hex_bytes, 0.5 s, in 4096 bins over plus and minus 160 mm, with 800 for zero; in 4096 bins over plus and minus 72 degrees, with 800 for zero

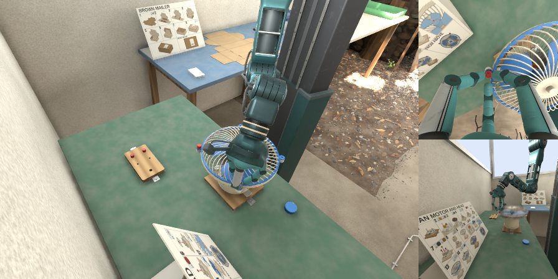R 108 497 366, 0 100 0, 45 0 89, 17, tips 0 -17 152, 15 8 152, -15 8 152. Base. Camera 1479, 3 69 72, 100 -5 0

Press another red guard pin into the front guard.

800800800800800800F788008608097A27CA8088537CB80B800800800
